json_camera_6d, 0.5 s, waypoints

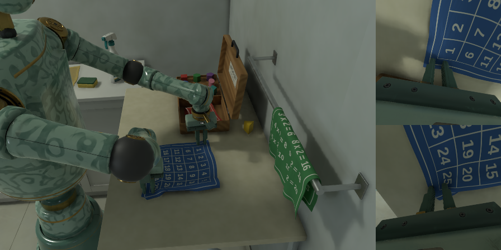R -130 213 1040, 3 79 61, 100 -6 3, 17. L 52 64 1226, 4 81 59, -99 12 -11, 16. Base. Camera 805, -4 -80 -60
{"right": {"position": [-0.130, 0.213, 1.040], "rotation": [-0.063, -0.607, 0.792, 0.998, -0.058, 0.034], "gripper": 0.017}, "left": {"position": [0.052, 0.064, 1.226], "rotation": [0.159, 0.580, -0.799, -0.987, 0.124, -0.106], "gripper": 0.016}, "base": [0.000, 0.000, 0.000]}

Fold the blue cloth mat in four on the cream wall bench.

{"right": {"position": [-0.130, 0.213, 1.041], "rotation": [-0.070, -0.604, 0.794, 0.997, -0.066, 0.038], "gripper": 0.014}, "left": {"position": [0.053, 0.064, 1.232], "rotation": [0.150, 0.585, -0.797, -0.988, 0.114, -0.103], "gripper": 0.016}, "base": [0.000, 0.000, 0.000]}
